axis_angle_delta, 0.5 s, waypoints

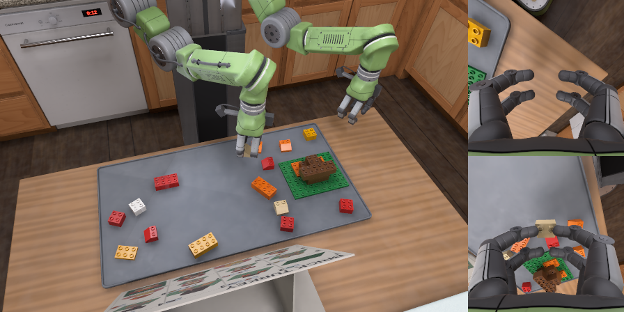R 428 36 84, -1 -1 -100, -92 39 0, 19, tips 18 -18 131, 18 18 131, -18 12 128, -18 -11 129. L 335 385 55, 0 -1 -100, -57 82 -1, 33, tips 18 25 130, 18 -25 130, -18 -25 131, -18 25 130. Base. Camera 1042 -136 806, -63 13 -76, 20 98 0

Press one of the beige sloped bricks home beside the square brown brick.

right position: 2.8 14.2 1.1; rotation: 0.04 -0.03 1.00 18.4; gripper: 0.4; thumb: 0.0 0.2 -0.1; index: 0.0 -0.3 -0.1; middle: 0.0 0.2 0.1; ring: 0.0 -0.3 0.1
left position: -0.2 0.4 -0.1; rotation: 0.55 0.42 0.72 0.7; gripper: 3.4; thumb: 0.0 0.0 0.0; index: 0.0 0.0 0.0; middle: 0.0 0.0 -0.1; ring: 0.0 0.0 0.0
base: 0.0 0.0 0.0
